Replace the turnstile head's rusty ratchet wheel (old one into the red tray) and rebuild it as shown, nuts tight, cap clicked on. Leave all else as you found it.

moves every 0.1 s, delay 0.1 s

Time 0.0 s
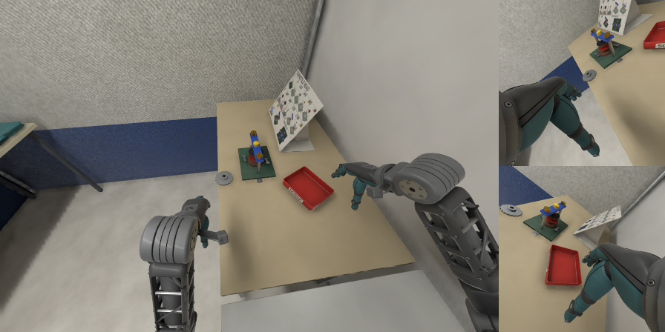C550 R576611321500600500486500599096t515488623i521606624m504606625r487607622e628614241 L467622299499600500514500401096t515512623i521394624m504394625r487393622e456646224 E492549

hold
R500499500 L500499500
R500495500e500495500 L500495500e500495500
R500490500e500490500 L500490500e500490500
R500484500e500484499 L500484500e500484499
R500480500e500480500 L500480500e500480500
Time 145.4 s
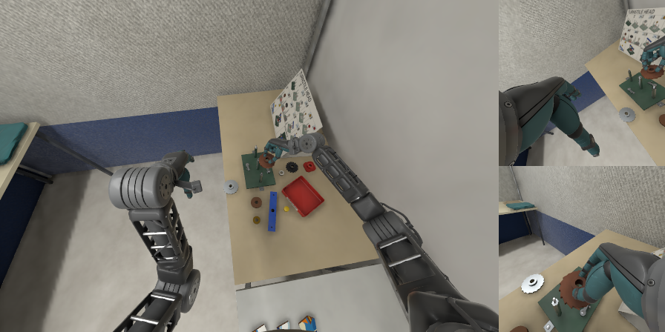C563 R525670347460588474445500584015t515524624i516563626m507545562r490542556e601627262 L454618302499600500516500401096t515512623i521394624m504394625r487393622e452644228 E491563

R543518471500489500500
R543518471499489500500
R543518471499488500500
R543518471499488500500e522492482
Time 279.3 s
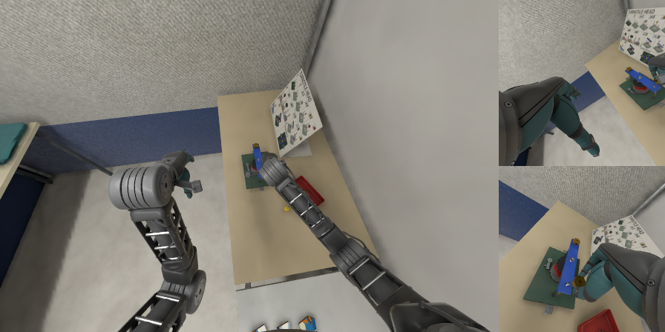C563 R519672334500600499509501600012t515527624i515561625m506545563r490543556e578645245 L454618302499600500516500401096t515512623i521394624m504394625r487393622e456644228 E491563

R500503500501500500500
hold
hold
hold
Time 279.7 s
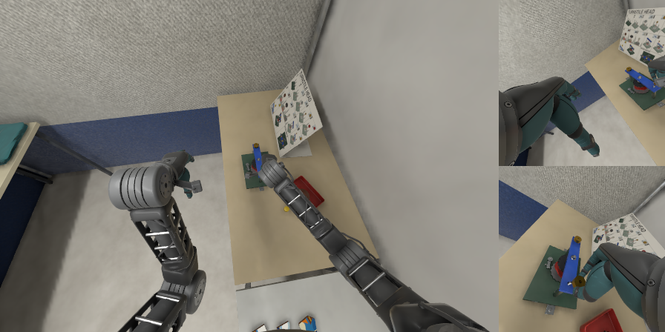C563 R519675334500600500509500600012t515527624i515561625m506545563r490543556e578645244 L454618302499600500516500401096t515512623i521394624m504394625r487393622e456644228 E491563

R499501501
R497502501
R495503502
R495504502
R496504502
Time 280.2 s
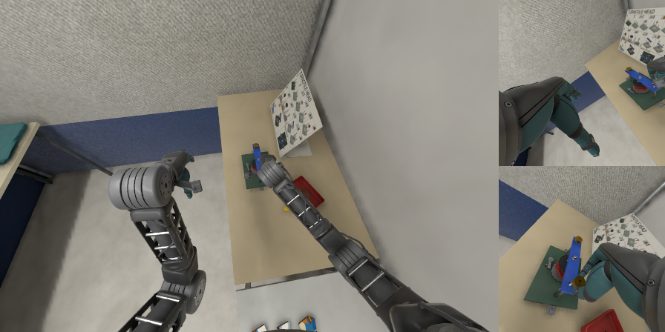C563 R518676335500600500509500600012t515527624i515561625m506545563r490543556e577645245 L454618302499600500516500401096t515512623i521394624m504394625r487393622e456644228 E491563

R497504501
R498505501
R499506501
R500506500
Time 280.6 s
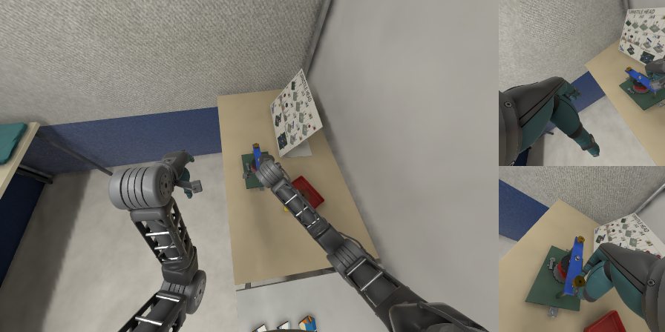C563 R517677335500600500509500600012t515527624i515561625m506545563r490543556e576645245 L454618302499600500516500401096t515512623i521394624m504394625r487393622e456644228 E491563

R500505500
R500505500
R500505500
R500500500
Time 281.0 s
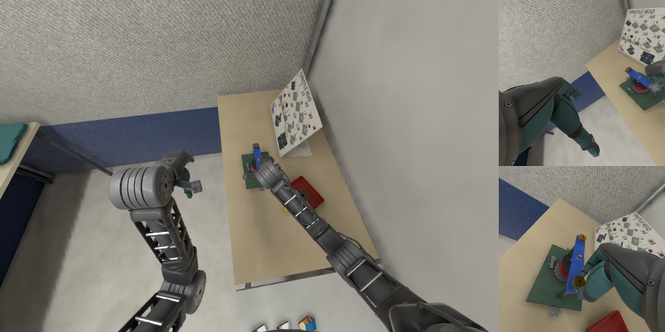C563 R517680335500600500509500600012t515526624i515561625m506545563r490543556e576645245 L454618302499600500516500401096t515512623i521394624m504394625r487393622e456644228 E491563

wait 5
Rt501515496i502486496
Rt500506499i501494499
Rt500499500i500501500
Rt500497500i500503500
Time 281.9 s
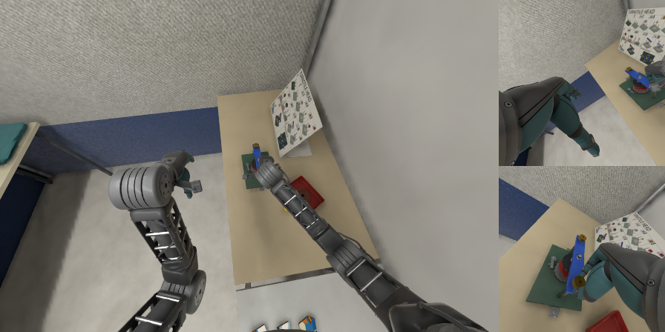C563 R517679335500600500509500600013t515526624i515562626m506545563r490543556e576645245 L454618302499600500516500401096t515512623i521394624m504394625r487393622e456644228 E491563

Rt500495500i499504500
Rt500491500i499513500m500498503r500499504
Rt500493500i500511500m500499504r500497506
Rt500498500i500507499m500499507r500498508
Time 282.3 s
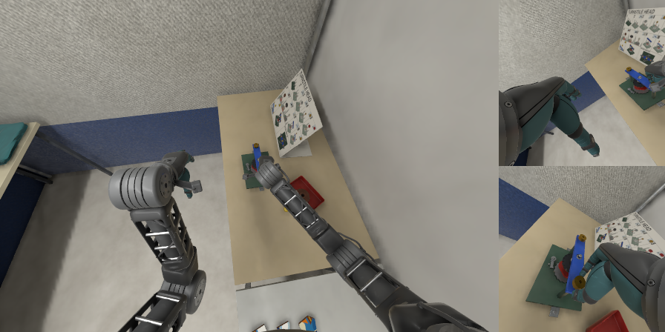C563 R517680335500600500509500600023t515519624i515570626m506544564r490542557e576645244 L454618302499600500516500401096t515512623i521394624m504394625r487393622e456644228 E491563

Rm500500506
Rm500500506r500500504
R500500499m500500504
R499499493m500500503r500500502
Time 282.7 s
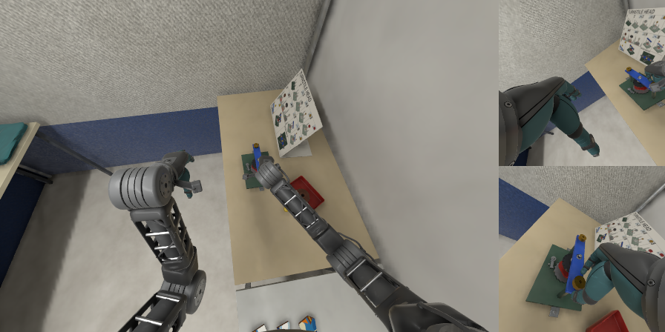C563 R517680335500600500509500600025t515519624i515574625m506544572r490540565e576645244 L454618302499600500516500401096t515512623i521394624m504394625r487393622e456644228 E491563

R498498486
R501499484500498500500
R507500488500495499500
R510501490499494499500
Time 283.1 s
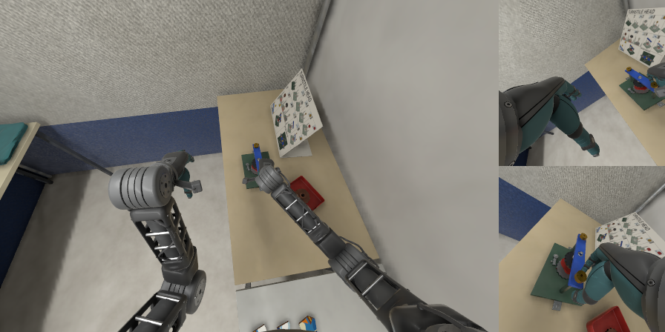C563 R517679331500600500507500600028t515519624i515579625m506544574r490540566e577646242 L454618302499600500516500401096t515512623i521394624m504394625r487393622e456644228 E491563

R509501489499494500500i501493500
R505501485500493500500i501492500
R501501482500493500500i501490500
R489501481499493500500i502489500
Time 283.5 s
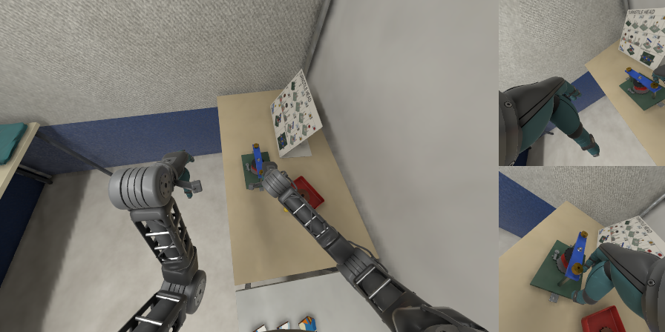C563 R520679326501600501498499600027t515519624i514579626m506544574r490540566e585646238 L455618302499600500516500401096t515512623i521394624m504394625r487393622e456644228 E491563

R476501484499493501500i502490499
R475500499500492501500i502494499
R487500517500493500500i500501500
R501500523500493500500i499504500
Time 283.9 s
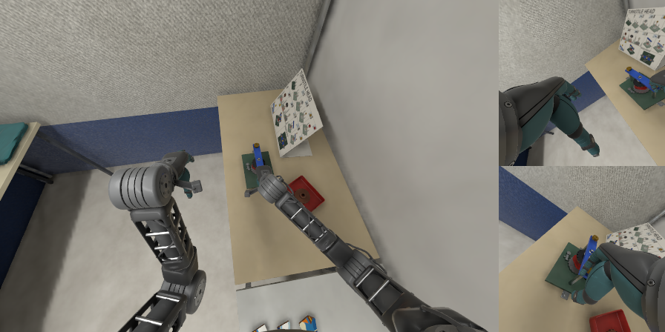C563 R513679324500600500489500599023t515519624i516569625m506544574r490540566e583646238 L454618302499600500516500401096t515512623i521394624m504394625r487393622e456644228 E491563

R507500518500493500500i499505501
R511500511500493500500i499506501
R515500509500494500500i499506501
R518500507500494499500i498507500
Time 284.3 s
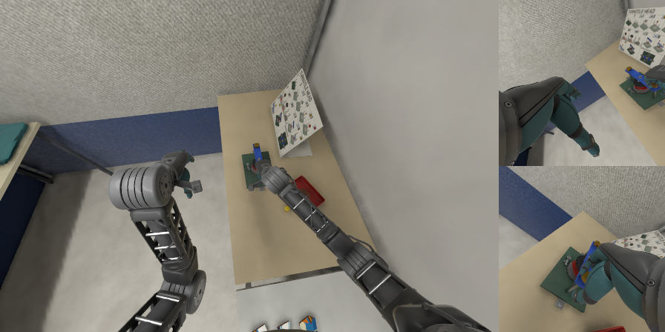C563 R514679329499600500479500598023t515519624i517571625m506544574r490540566e584644243 L454618302499600500516500401096t515512623i521394624m504394625r487393622e456644228 E491563

R520501503500495499500
R517501497500494499500i497498499
R512501492500494500500i498495500
R509501488500493500500i499493500
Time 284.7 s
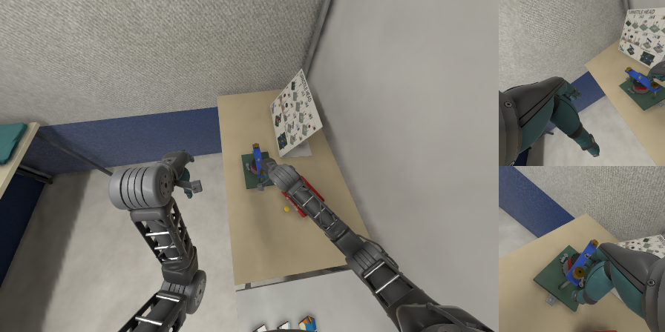C563 R520679330500600500470500595029t515519624i513582625m506544574r490540566e591642242 L454618302499600500516500401096t515512623i521394624m504394625r487393622e456644228 E491563

R508501484500494500500i501491500
R497501479499493500500i502489499
R483502476499493500500i502488499
R475501489499492501500i502490499
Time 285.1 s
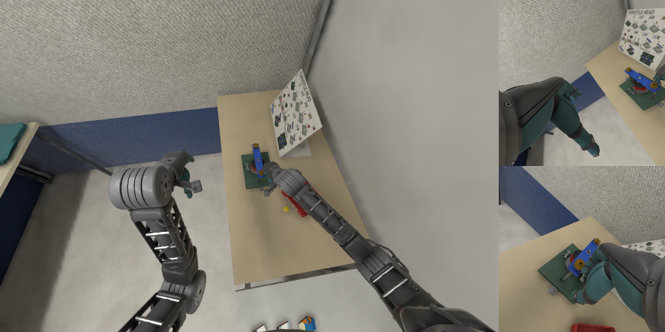C563 R522679325501600500463500593025t515519624i514574625m506544574r490540566e595642240 L455618302500600500516500401096t515512623i521394624m504394625r487393622e456644228 E491563

R479501509500493500500i501498500
R493499522500495500500i500502500
R501500518i500504501
R506500513i499505501
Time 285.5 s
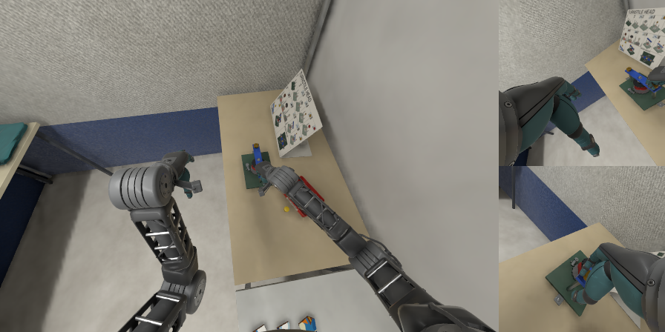C563 R515679327500600500455500590022t515519624i516569624m506544574r490540566e592642243 L454618302499600500516500401096t515512623i521394624m504394625r487393622e456644228 E491563

R510500512i499506501
R515500510i498507501e509495503
R518500506
R517501499
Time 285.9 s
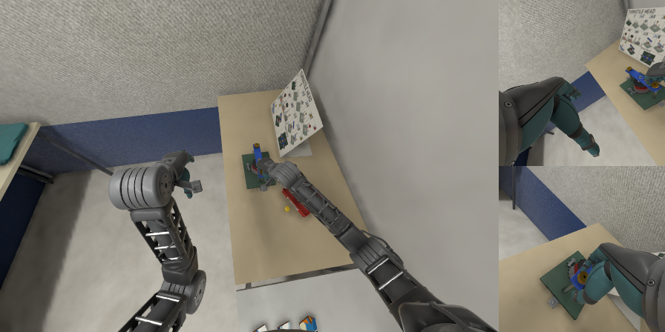C563 R518679331500600500455500589028t515519624i516580626m506544574r490540566e593641246 L454618303499600500516500401096t515512623i521394624m504394625r487393622e456644228 E491563

R512502493i499495499
R511502488i499493499
R509501483i500490499
R497501477i502488499
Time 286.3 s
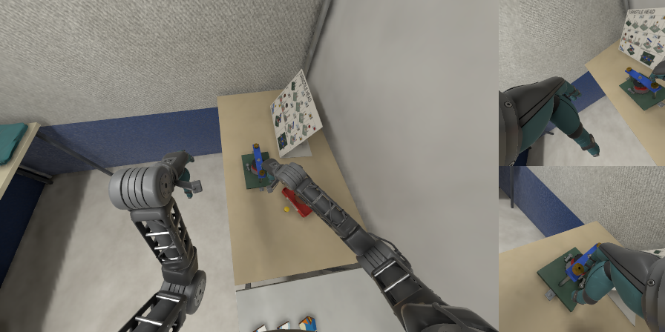C563 R523679330500600500456500590029t515519624i513583625m506544574r490540566e597640244 L454618303499600500516500401096t515512623i521394624m504394625r487393622e456644228 E491563

R482501474i502488499
R473502486i502490499
R478501508i501499500
R492499521i500502501
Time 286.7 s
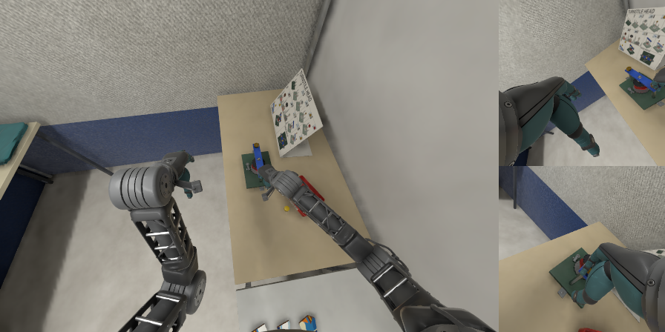C563 R516680325500600500456500590023t515519624i515570624m506544574r490540566e594642242 L454618302499600500516500401096t515512623i521394624m504394625r487393622e456644228 E491563

R500499519i500504501
R506501512i499505501
R510500511i499506501
R515500510i498507501
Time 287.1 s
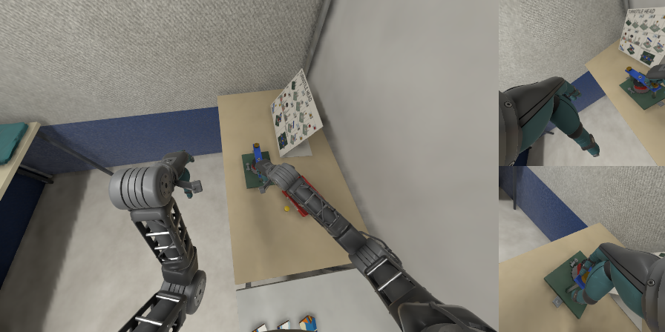C563 R515680329499600499455500589023t515519624i517570625m506544574r490540566e592641246 L454618302499600500516500401096t515512623i521394624m504394625r487393622e456644228 E491563

R518500507i497505500
R517501500
R513501493i499496499
R511501488i500493499
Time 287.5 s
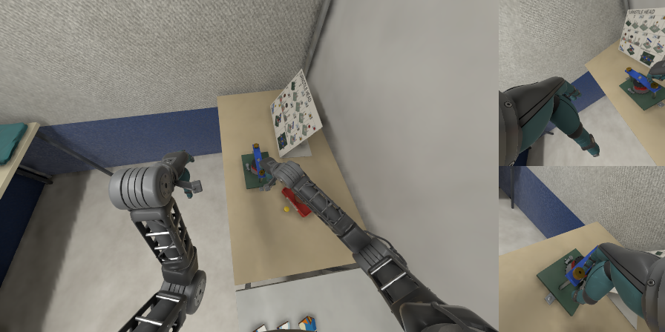C563 R520679331500600500455500589029t515519624i514582626m506544574r490540566e595640246 L454618302499600500516500401096t515512623i521394624m504394625r487393622e456644228 E491563

R509501483i501491499
R497501477i501489499
R483502473i502488499
R478502477i502491500
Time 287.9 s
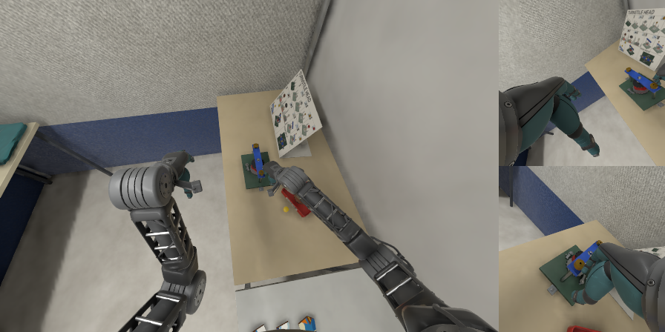C563 R523679326501600500456500590025t515519624i514574625m506544574r490540566e598640241 L455619302500600500516500401096t515512623i521394624m504394625r487393622e456644228 E491563

R487501489i501498500
Ri500502501
Ri500504501
hold
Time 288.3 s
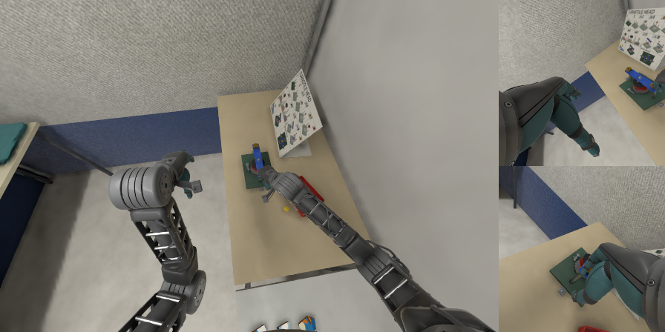C563 R518680321500600500456500590024t515519624i515572625m506544574r490540566e596642239 L455618302499600500516500401096t515512623i521394624m504394625r487393622e456644228 E491563

Ri500502500
R500500501
R495500509
R490500518
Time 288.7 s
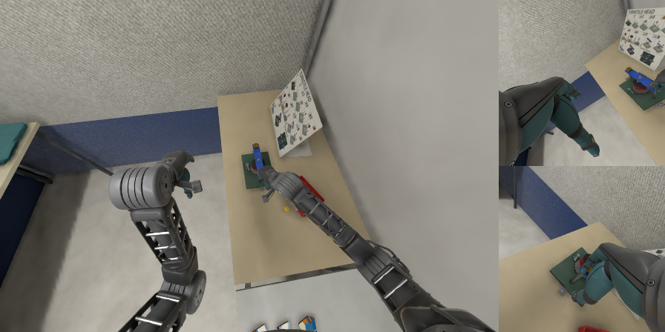C563 R518680322500600500456500590025t515519624i515574625m506544574r490540566e596642239 L454619302499600500516500401096t515512623i521394624m504394625r487393622e456644228 E491563

R492500522
R499500518
R506500513
R510500512
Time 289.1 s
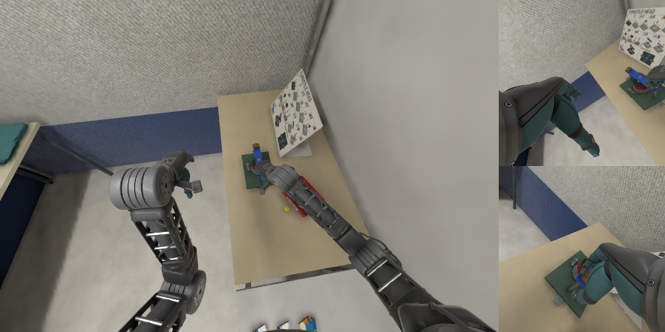C563 R515680328500600499455501589024t515519624i516572625m506544574r490540566e592641244 L454619302499600500516500401096t515512623i521394624m504394625r487393622e456644228 E491563

R514500510i498503500
R517500506
R516501498i498497500
R513501493i499494500
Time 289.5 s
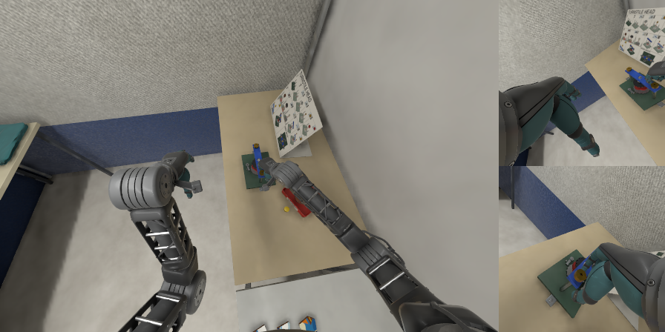C563 R520679331500600500455500589028t515519624i514581626m506544574r490540566e594640245 L454618302499600500516500401096t515512623i521394624m504394625r487393622e456644228 E491563

R511502488i500492500
R508502483i501490499
R496502477i502488499
R482501473i502488499
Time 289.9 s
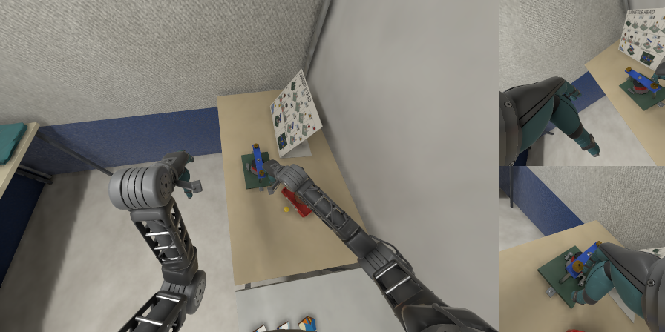C563 R524680328500600500456500590027t515519624i513579625m506544574r490540566e597640242 L455618302499600500516500401096t515512623i521394624m504394625r487393622e456644228 E491563

R474501486i502492499
R478501509i501500500
R491499522i500504501
R499499518i500505501
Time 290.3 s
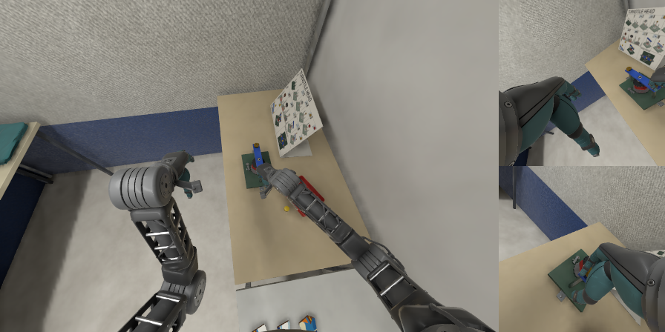C563 R515680327500600500456500590023t515519624i516570625m506544574r490540566e592642244 L455618303499600500516500401096t515512623i521394624m504394625r487393622e456644228 E491563

R506500512i499505501
R510500511i499506500
R514500510i498507500
R518501507i497505500
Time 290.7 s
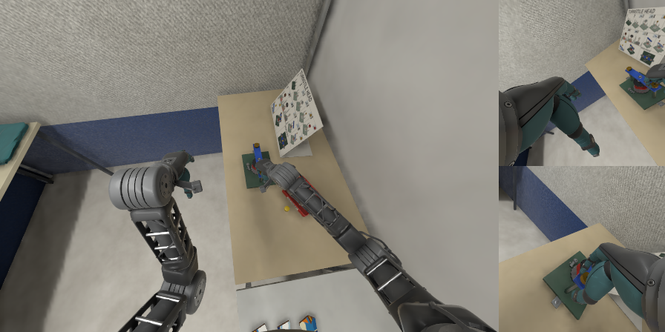C563 R516680330499600500455500589026t515519624i517575626m506544574r490540566e592641245 L454618302499600500516500401096t515512623i521394624m504394625r487393622e456644228 E491563

R517501499i497499500
R513501493i498495500
R510501488i499493500
R508501483i501491499
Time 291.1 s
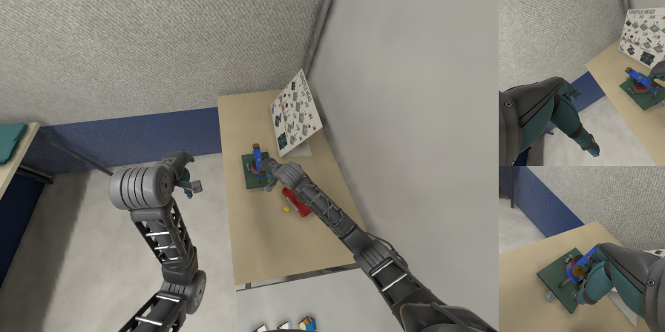C563 R522680331500600500456500590029t515519624i513582626m506544574r490540566e595640244 L454618302499600500516500401096t515512623i521394624m504394625r487393622e456644228 E491563

R497502477i502489499
R483502473i502487499
R473502486i502490499
R476501508i501498500
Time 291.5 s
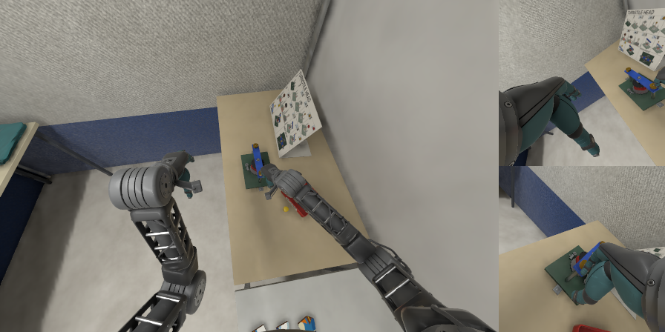C563 R519680322500600500456500590024t515519624i515571625m506544574r490540566e597641240 L454619302499600500516500401096t515512623i521394624m504394625r487393622e456644228 E491563

R491499522i500502501
R501499518i500504501
R506500512i499506501
R510500511i499507501
